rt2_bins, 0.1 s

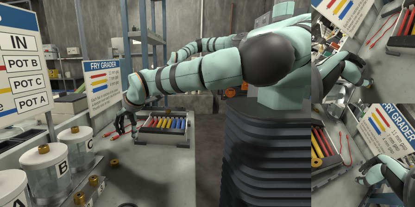R 487 -226 1043, 0 0 -100, 98 19 0, 16, tips 13 25 105, 18 53 105, 3 54 105. L 594 196 982, -1 0 -100, -82 57 1, 43, tips 13 -12 105, 18 -67 106, 3 -67 106. Base. Camera 460 731 1229, 6 -96 -26, -100 -5 -4

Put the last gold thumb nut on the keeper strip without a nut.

0 128 128 128 128 128 128 204 128 128 128 128 128 128 128 128 128 137 137 122 128 127 151 119 128 128 128 128 128 128 128 128 128 128 128 128
